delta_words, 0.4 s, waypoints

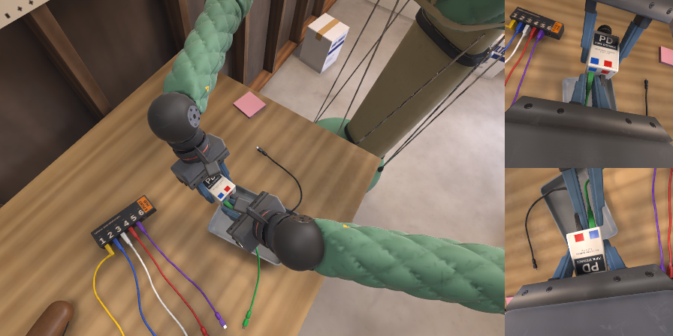R -46 579 228, 33 90 -27, -64 0 -77, 50. L -16 580 183, -57 67 48, 65 0 76, 13. Camera 696, 5 90 44, 100 -6 0

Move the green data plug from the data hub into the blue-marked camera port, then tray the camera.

R right 9 down 7 near 6 ccw 2 close 10 L right 26 up 36 near 20 tipaway 0 open 1
